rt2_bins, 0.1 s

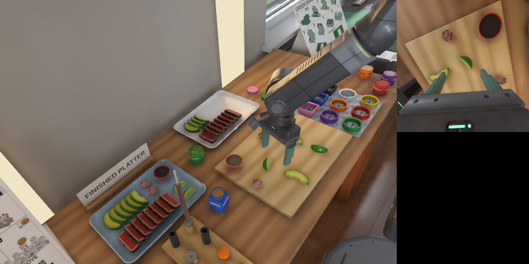R 486 99 71, 0 6 -100, 94 -35 -2, 83. Base. Camera 245 641 693, 53 -52 -67, -77 -63 -12

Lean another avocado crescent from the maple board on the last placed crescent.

0 113 131 125 126 129 146 63 128 128 128
